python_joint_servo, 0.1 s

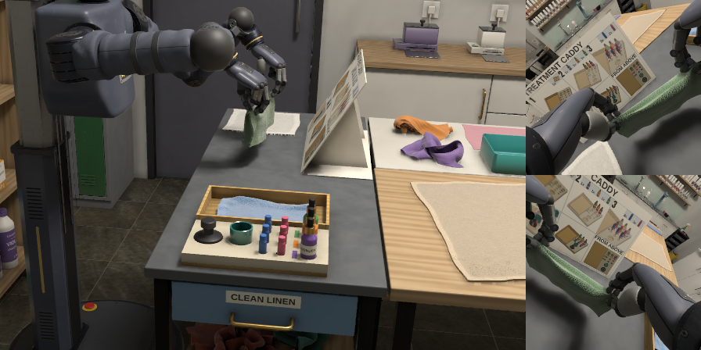R joints 99 16 -95 119 59 -90 111, 453 36 167, 2 11 -99, 100 -9 1, 3, tips 16 40 123, 23 58 125, 6 58 125, -10 42 56, -22 41 51. L joints 36 43 -17 126 54 -97 30, 487 216 167, -2 -10 -99, -96 27 -1, 3, tips 16 -41 123, 24 -60 125, 6 -58 125, -10 -42 56, -22 -42 51. Torso joints 703. Base. Camera 585 -1701 689, -5 92 -38, 100 7 4
right.servo_j([1.728, 0.279, -1.661, 2.073, 1.030, -1.577, 1.942])
right.gripper.move(0.003)
right.move_thumb(0.016, 0.040, 0.123)
right.move_index(0.023, 0.058, 0.125)
right.move_middle(0.006, 0.058, 0.125)
right.move_ring(-0.010, 0.042, 0.056)
right.move_little(-0.022, 0.041, 0.051)
left.servo_j([0.633, 0.756, -0.304, 2.194, 0.945, -1.692, 0.522])
left.gripper.move(0.003)
left.move_thumb(0.016, -0.041, 0.123)
left.move_index(0.024, -0.060, 0.125)
left.move_middle(0.006, -0.058, 0.125)
left.move_ring(-0.010, -0.042, 0.056)
left.move_little(-0.022, -0.042, 0.051)
torso.move(0.703)
base.move(0.000, 0.000, 0.000)

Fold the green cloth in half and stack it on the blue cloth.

right.servo_j([1.729, 0.282, -1.659, 2.075, 1.032, -1.578, 1.941])
right.gripper.move(0.000)
right.move_thumb(0.017, 0.057, 0.116)
right.move_index(0.022, 0.050, 0.122)
right.move_middle(0.006, 0.049, 0.120)
right.move_ring(-0.010, 0.042, 0.057)
right.move_little(-0.021, 0.041, 0.051)
left.servo_j([0.639, 0.753, -0.307, 2.195, 0.943, -1.697, 0.525])
left.gripper.move(0.000)
left.move_thumb(0.017, -0.057, 0.116)
left.move_index(0.022, -0.050, 0.122)
left.move_middle(0.005, -0.049, 0.121)
left.move_ring(-0.010, -0.043, 0.056)
base.move(0.000, 0.000, -0.100)
